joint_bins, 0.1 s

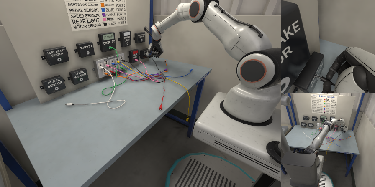R joints 26 55 57 -31 44 73, 834 -385 61, 43 22 -87, 4 -97 -23, 0, tips 26 54 155, 26 80 156, 9 64 89, -14 62 79, -31 60 72. Torso joints 488. Base. Camera 86 584 422, 57 -64 -52, -76 -65 -2

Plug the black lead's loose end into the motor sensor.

128 129 126 128 129 128 0 128 128 128 128 128 128 128 128 128 128 128 128 128 128 128 128 128 128 128
